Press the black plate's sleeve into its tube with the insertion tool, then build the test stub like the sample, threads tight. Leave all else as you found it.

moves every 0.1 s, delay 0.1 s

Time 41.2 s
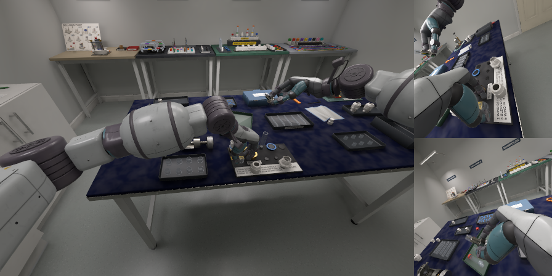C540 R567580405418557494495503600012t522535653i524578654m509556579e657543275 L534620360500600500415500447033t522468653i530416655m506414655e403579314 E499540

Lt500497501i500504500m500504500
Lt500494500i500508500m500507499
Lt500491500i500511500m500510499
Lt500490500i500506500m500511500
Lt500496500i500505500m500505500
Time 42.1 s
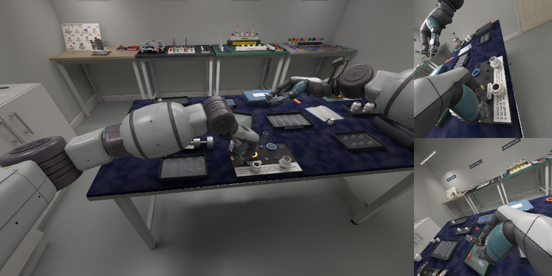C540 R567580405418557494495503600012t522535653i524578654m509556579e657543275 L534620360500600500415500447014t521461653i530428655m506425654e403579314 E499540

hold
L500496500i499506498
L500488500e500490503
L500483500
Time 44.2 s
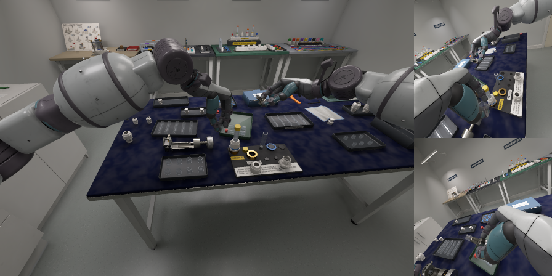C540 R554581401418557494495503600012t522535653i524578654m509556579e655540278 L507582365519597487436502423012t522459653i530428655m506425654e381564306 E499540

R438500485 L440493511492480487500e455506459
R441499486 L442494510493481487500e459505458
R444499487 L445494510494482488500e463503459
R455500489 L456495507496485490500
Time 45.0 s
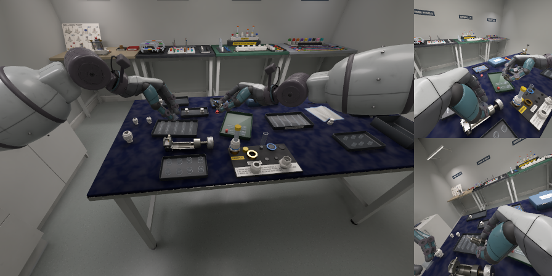C540 R512581391418557494495503600012t522535653i524578654m509556579e639514294 L467576372555583490481501402013t521460653i530428655m505425654e352567276 E499540

R474504493e499527509 L476498504499492494500
R465508490 L467499506499488491500
R455513487e490543518 L462503507498484489500
R450518485e484544521 L476508506499487491500
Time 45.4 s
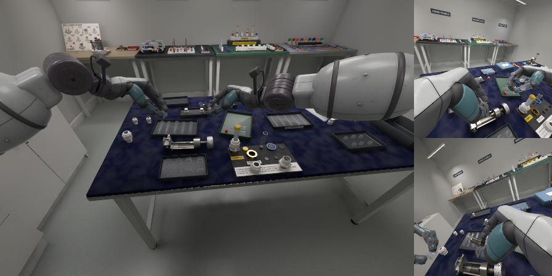C540 R500583387418557494495503600012t522535653i524578654m509556579e637525298 L456575374564577497495501400013t521460653i530428655m505425654e346567266 E499540

R449523483e479545522 L497515504500493495500
R460524486e480540518 L508515502t501489497i500507498
R472516491e485528512 L507507502500499499500t501491497i500506498
R484509493e492516506
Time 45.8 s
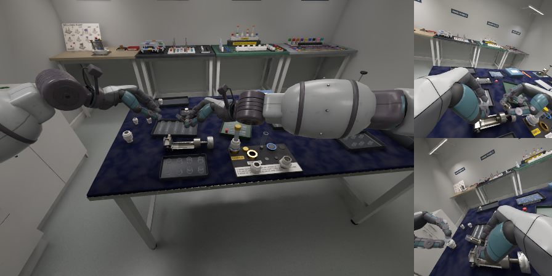C540 R480592380418557494495503600012t522535653i524578654m509556579e628542307 L451580376571570505507500400013t521460653i530428655m505425654e344569260 E499540

R492504495e495509503
R497501498e498504501 L500499499
R500501500e500502500
Re500500500
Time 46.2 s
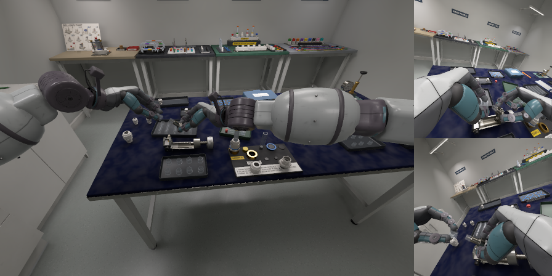C540 R475595378418557494495503600012t522535653i524578654m509556579e626547309 L452580377571570506508500400013t521460653i530428655m505425654e344569260 E499540

hold
hold
L508498501499502501500
L517496503497503503500
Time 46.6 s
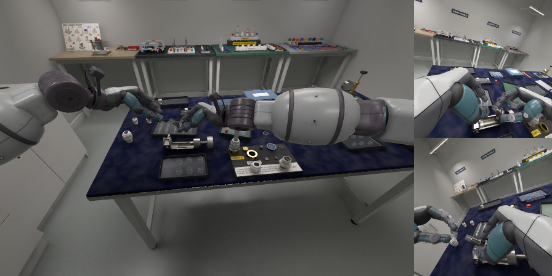C540 R475595378418556494495503600012t522535653i524578654m509556579e626547309 L452580377571570506508500400013t521460653i530428655m505425654e344569260 E499540

L519500503497502503500
L514505501
L508506500
L505504499500501500500
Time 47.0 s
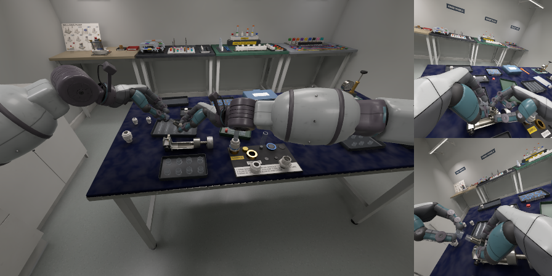C540 R475595378418556494495503600012t522535653i524578654m509556579e625547309 L458580377569572501505497400013t521460653i530428655m505425654e347571267 E499540

L505505500
L506507500500500500500
L509510500e503503503
L511511500e503502504
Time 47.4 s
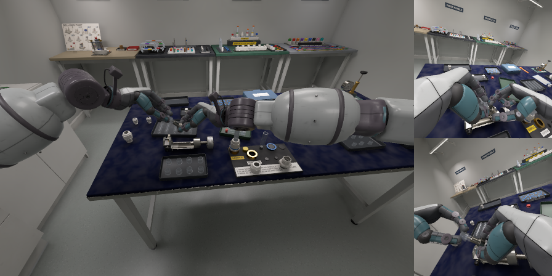C540 R475595378418557494495503600012t522535653i524578654m509556579e626547309 L461583377569572501504497400013t521460653i530428655m505425654e349572268 E499540

L511511500
L510510500
L507507500
L503503499
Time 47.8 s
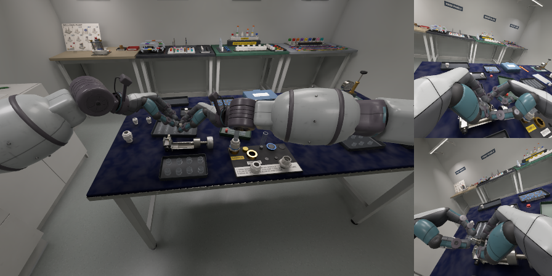C540 R475595378418557494495503600012t522534653i524577654m509556579e626547309 L466588378569572501504497400013t521460653i530428655m505425654e350574270 E499540

hold
hold
Rt504524493i502480493 Lt500493498i499505498
Lt500497499i500502499m500501499
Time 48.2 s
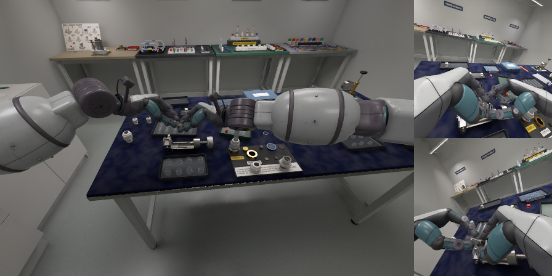C540 R475595378418557494495503600012t521534653i524577654m509556579e626547309 L466588377569572501504497400013t521460653i530428655m505425654e351574270 E499540

Lt500501500i501500500m500499500
Li500499500
Lt500501500m500499500
Li500499500m500499500
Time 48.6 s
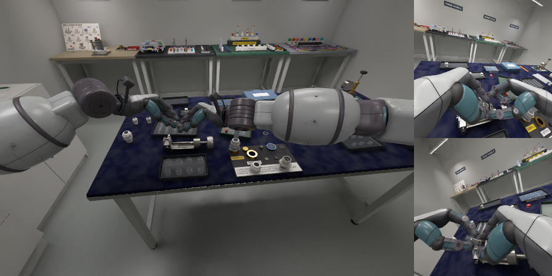C540 R475595378418556494495503600012t521535653i523577654m509556579e626547309 L466589377569572501504497400015t521461653i531426655m505424654e351574270 E499540

Lt500502500i500498500m500498500
Lt500506500i500492500m500493500
Lt500507500i500488499m500493500
Li500492500
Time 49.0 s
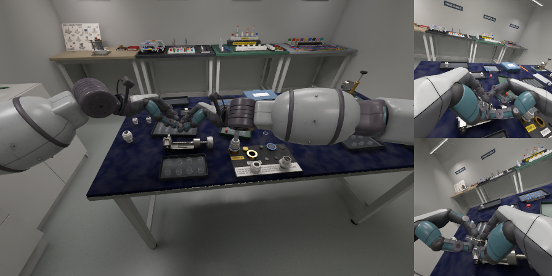C540 R475595378418556494495503600012t521535653i523577654m509556579e626547309 L466589377569572501504497400021t521463653i530423655m505421654e351574270 E499540

Li500497500
hold
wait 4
L499499500
L493493500
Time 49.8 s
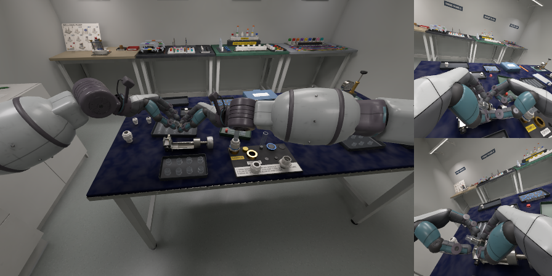C540 R475595378418556494495503600012t521535653i523577654m509556579e626547309 L466589377569572501504497400032t521468653i530415654m505416654e351574270 E499540

L484485500
L472489497504503506500
L464501494509507513500
R499502501501500495500 L463518492513510518500
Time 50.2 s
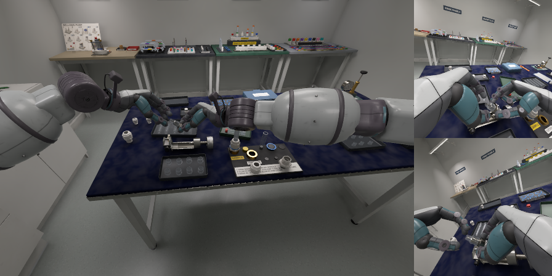C540 R475595378418556494495503600012t521535653i523577654m509556579e626547309 L457585377564577502501501400032t521468653i530415654m505416654e348571267 E499540

R498505503501500488500 L467532490514512521500
R497507505502499481500e478458515 L474533491512511518500
R497509505502499476500 L481525494510508513500e492495485
R497510506502499472500 L489514496506504509500
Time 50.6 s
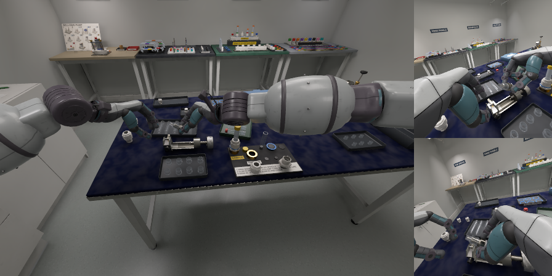C540 R475598379428569495495502600012t521535653i523577654m509556579e620538313 L444596373544589508485517403032t521468653i530415654m505416654e342569257 E499540

R497511506502498471500 L495506497503502504500
R497512506502498472500 L498502499501501501500
R496511505502499474500e452468515
R496508504501500480500e459474511
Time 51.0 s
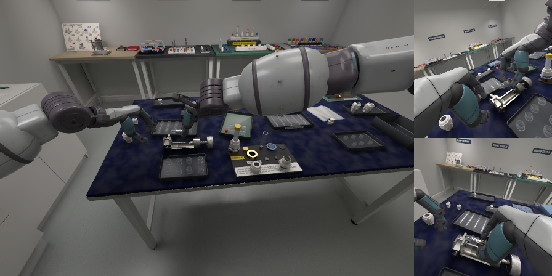C540 R475605382465594497493501600012t522534653i523577654m509556579e603520320 L441600372537592512479521405032t521468653i530415654m505416654e340567254 E499540

R497506503501500486500e470482507
R499504501501499491500 L501500500
R500501501
R500500500500500498500
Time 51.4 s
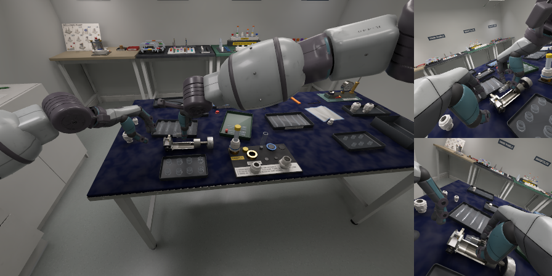C540 R475608383483599498492500600012t522534653i523577654m509556579e590512323 L441601372537592512479521405032t521468653i530415654m505416654e340567254 E499540

R500500500
hold
hold
hold
Lt500503501i499496501m501502499
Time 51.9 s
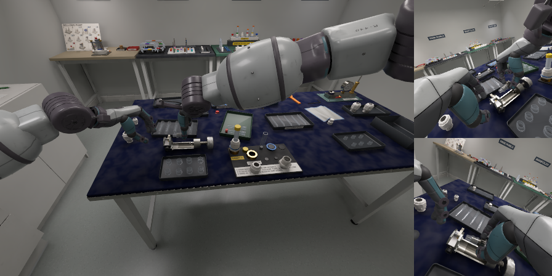C540 R475608383484599498492500600012t522534653i523577654m509556579e589512324 L441601372537592512479521405032t521468653i530415654m505416654e340568254 E499540

Lt500515503i497482503m501516487
Lt500529502i494467501m502525468
Lt501533500i493465498m502523453
Lt501530497i495475496m502512457
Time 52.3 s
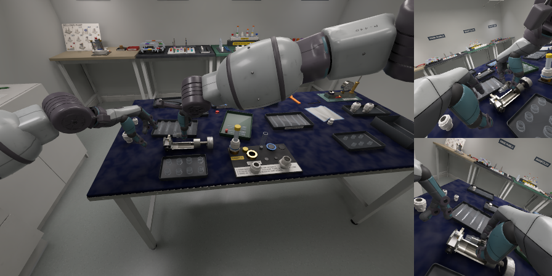C540 R475608383484599498492500600012t522534653i523577654m509556579e589512324 L441601372537592512479521405055t521489656i526389657m507438630e340568254 E499540

Lt500518496i497487496m501504473
Li499495498
Lt500503499m500501496
hold
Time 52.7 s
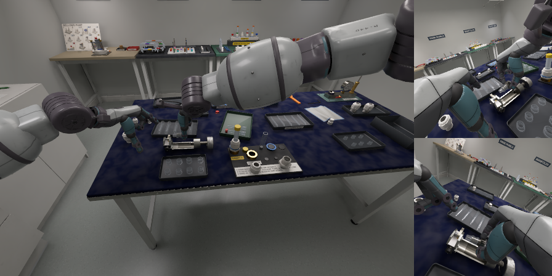C540 R475608383484599498492500600012t522534653i523577654m509556579e589512324 L441601372537592512479521405084t521513652i522371653m508445594e340568254 E499540

hold
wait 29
R501501500 L501500500501503502500t500493501i500510502
R501502500 L502501501502507504500t500489501i500513502
R501503500 L503501502503509504500t500487501i500514501
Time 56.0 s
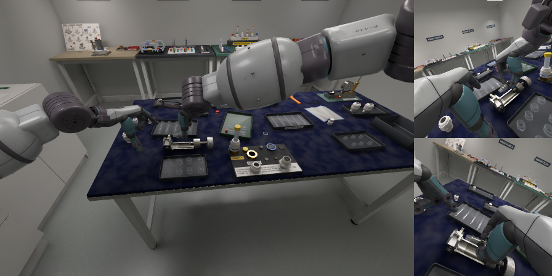C540 R475608383484599498492500600012t522534653i523577654m509556579e589512324 L441601373535593512475522406078t522509653i522376654m508446593e341568255 E499540

R500504500500499500500 L503501502504511504500t500489500i500511500
R500504500 L503501502504512505500t500489500i500511500
R501504500 L503502502504513506500t500490500i500511500
R501505500500499501500 L504502502505514506500t500489500i500511500
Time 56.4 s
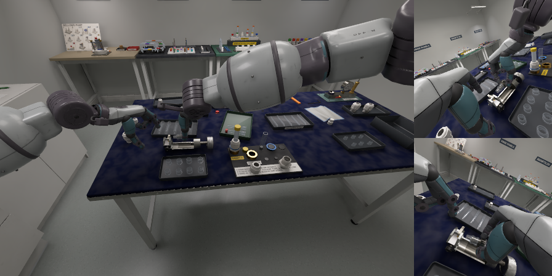C540 R475610383484599498491500600012t522534653i523577654m509556579e589513324 L442602373530595512458524412055t522494653i522392654m508446593e342568257 E499540

R501507500 L504502503505514506500t500489500i500510500
R501507500500499500500 L504501503505514506500t500489500i500510500
R500507499 L504501502505515506500t500490500i500511500
R500506499 L504501502505515506500t500491500i501511500
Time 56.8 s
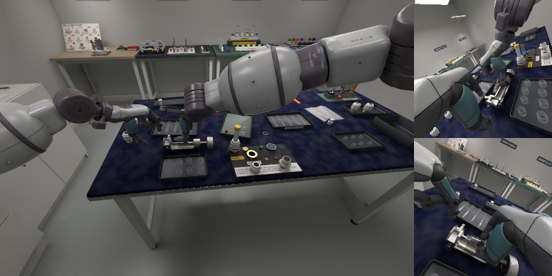C540 R476613383484599498490500599012t522534653i523577654m509556579e590515324 L444603375524596513438525426035t522481653i522406654m508446593e343568260 E499540

R500506499 L504502502505514506500t500491500i500504500
R500505500e500500500 L504502502505514507500t500491500i500504500
R500504500e499500500 L504502502505514507500t500501500m500500499e506501511
R500503499e500501500 L504502502504514506500t500497499i501508499m500500497e506498511
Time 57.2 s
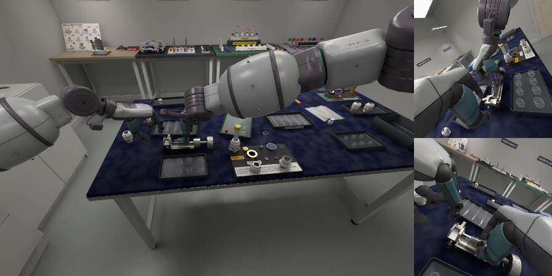C540 R475615383484599498490500599012t522534653i523577654m509556579e590516325 L445603375517597516421523443020t521470653i522413655m508446593e346569264 E499540

R501503500e501501500 L503501502505514506500t500499500i500501500m500499500
R501504499 L504502502505515506500t500498500i500501500m500500501
R500503500 L504503502504515506500t501493499i501505499m500500499
R500502500 L504502502504514507500t500499500i500500501m500500501
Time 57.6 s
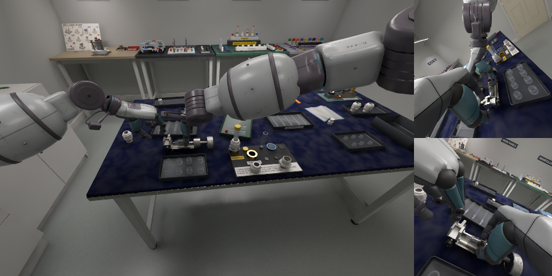C540 R476617383484599498490500599012t522534653i523577654m509556579e589517325 L447604377512597521409519464018t522470653i523416654m508446592e349570269 E499540

R500503500 L504502502505514507500t500497500i500502500m500500501
R501503499 L504502502505513506500t499502501i499497501
R501503499 L503504501504512505500
R501502500 L502509501503509504500
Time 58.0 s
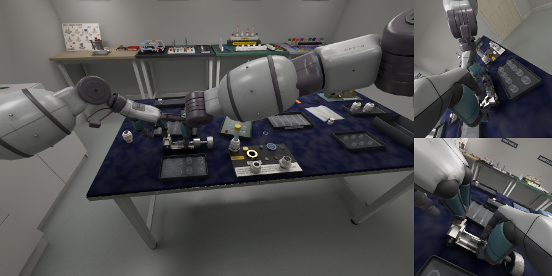C540 R476619383484599498490500599012t522534653i523577654m509556579e589518325 L448605378507596525402512484016t522468653i523417655m508446593e352571274 E499540

R501502500 L501514501501505502500
L501515500500502501500
R501500500 L500514500e500501499
L500511500
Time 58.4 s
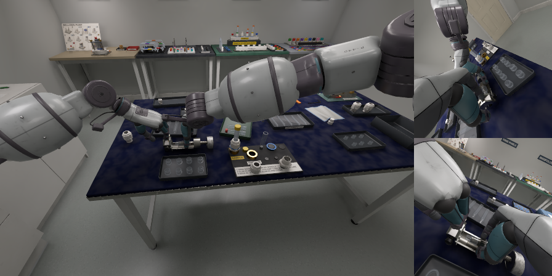C540 R476619383484599498490500599012t522534653i523577654m509556579e590519325 L449611378506596527401509492017t521468653i523416655m508446593e354573276 E499540

R502500500 L500508500
L500508500
R501500500 L499507500
R502500500 L499506500
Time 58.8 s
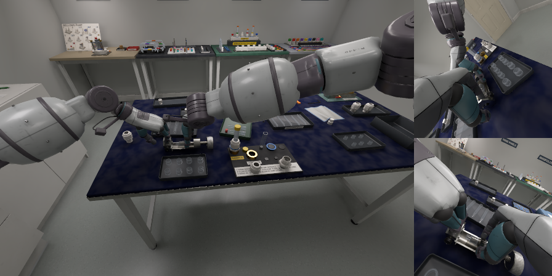C540 R477620383484599498490500599012t522534653i523577654m509556579e590519325 L449614378507596527401509491017t521468653i523416655m508446593e354574276 E499540

R503500500 Li500501499
R503501501
hold
hold
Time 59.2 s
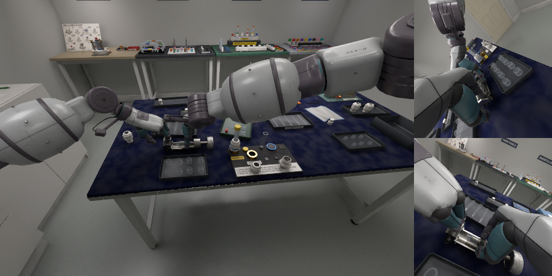C540 R477620383484599498490500599012t524535653i523578654m509556579e591519325 L449614378507596527401510491018t521469654i522415655m508446593e354574275 E499540

R502501502
R502502502
R502502501 Li500502500
R502502502
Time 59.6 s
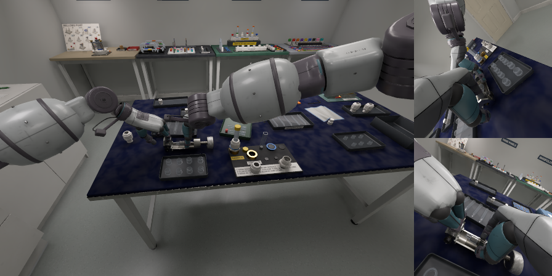C540 R477620383484599498490500599012t524534653i523577654m509556579e591520325 L449614378507596527401510491018t521469654i522415654m508446593e354574275 E499540

Rt500524492 Li500503500
R502502502
R502503501
R502502502
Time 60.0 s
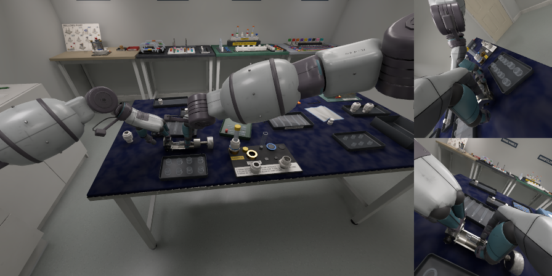C540 R477620383484599498490500599012t524535653i523578654m509556579e591520325 L449614378507596527401510491018t521469654i522415655m508446593e354574275 E499540

R502502503
R502502502
Rt498524493i503480494
R502503502 Li500503500
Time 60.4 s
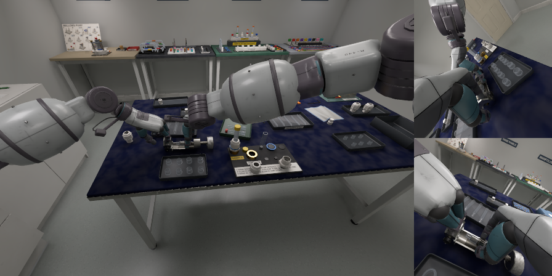C540 R477620383484599498490500599012t525535653i523578654m509556579e591520325 L449614378507596527401510491018t521469654i522415655m508446593e354574275 E499540

hold
R502501502 Li501504500
R503500501
R504500501
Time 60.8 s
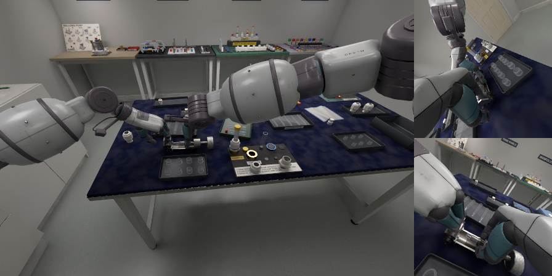C540 R477620383484599498490501599012t524535653i523578655m509556579e591520325 L449614378507596527401510491018t521469654i522415655m508446593e354574275 E499540

R504500501500499501500e504497498
R504500501500499506500t498523493i504478493e514504496
R504501502499500513500e526516493 Li501504499
R505502502499501517500e533525491
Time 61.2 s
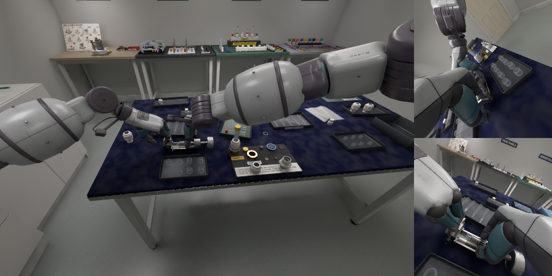C540 R478620383480598498489500599011t523536653i523579655m509556579e593521325 L449614378508596527401510491018t521469654i523415655m508446593e354574275 E499540

R505502502499500518500e535528489
R505503502499500518500e533528488 L499505500
R505503502499500516500e529527488
R504503501499500510500e518519492
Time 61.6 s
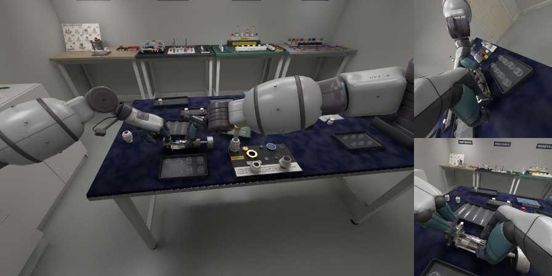C540 R478620383453588495490500599011t522535653i524578655m509556579e606532321 L449614378507596527401510491017t521469654i523416655m508446593e354574275 E499540

Re507508497
hold
hold
hold
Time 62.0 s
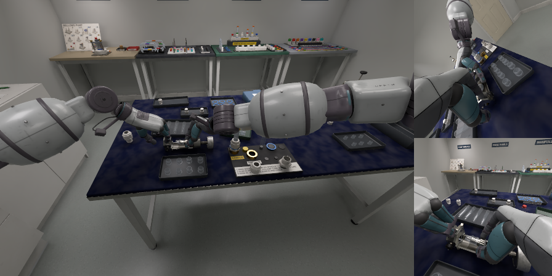C540 R478620383448586495489500599011t522536653i524579655m509556579e610536319 L449614378507596527401510491018t521469654i523415655m508446593e354574275 E499540

R500501501500500497500
R498500500501500493500
R497499500501500491500
R497499500501500491500
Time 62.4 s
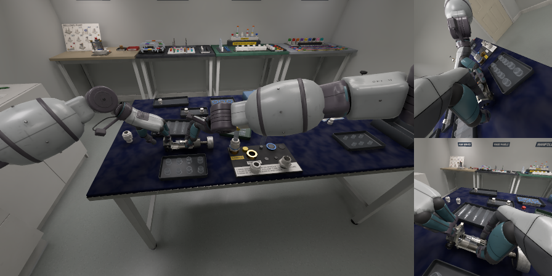C540 R477620383452588495489500599011t522536653i524579655m509556579e608533320 L449614378507596527401510491018t521469654i523416655m508446593e354574275 E499540

R497499500501500491500
R496499500500500491500e482482506
R495499500500499491500e481483506
R495499500501499492500e483486505
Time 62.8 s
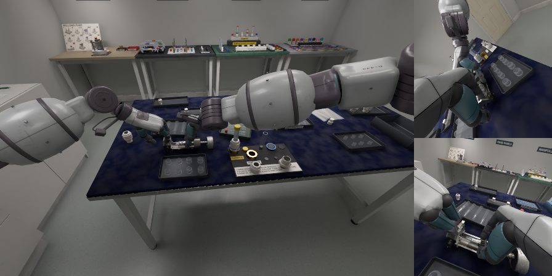C540 R477620383466594496489500599011t519536653i524579655m509556579e601527322 L449614378507596527401510491017t521469654i523416655m508446593e354574275 E499540

R496501500t505522493i503478492e490493503
R497502500
hold
hold
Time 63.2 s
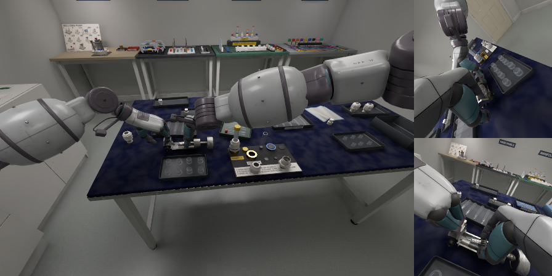C540 R475620383471596497489500599011t519536653i525579655m509556579e596524324 L449614378507596527401510491017t521469654i523416655m508446593e354574275 E499540

Rt503511498i501489497
Rt499500500i500499500
R500502501t500499500i500501500
hold
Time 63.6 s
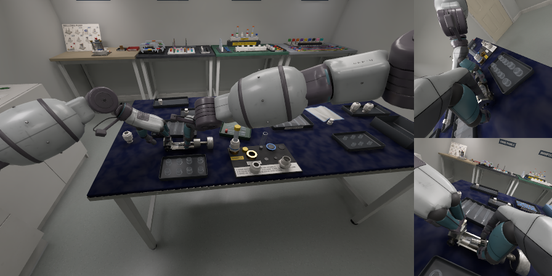C540 R475621383471596497489500599013t518535653i524580655m509556579e596524324 L449614378507596527401510491017t521469654i523416655m508446593e354574275 E499540

Rt500499500
Ri500501500
Rt500495500i499505500m500500501
Rt502495500i499506500m500499506
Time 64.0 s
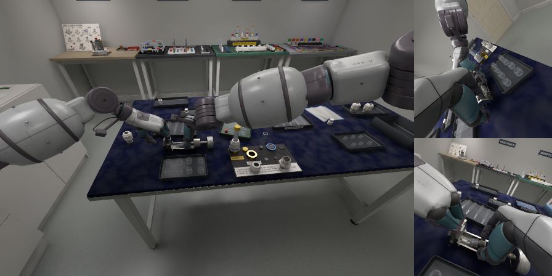C540 R475621383471596497489500599015t518533653i524581655m509556579e596525324 L449614379507596527401510491017t521469654i523416655m508446593e354574275 E499540

Rm500500507
Rt502499500i499502499m500500507
Rm500500507
Ri499500500m500499506
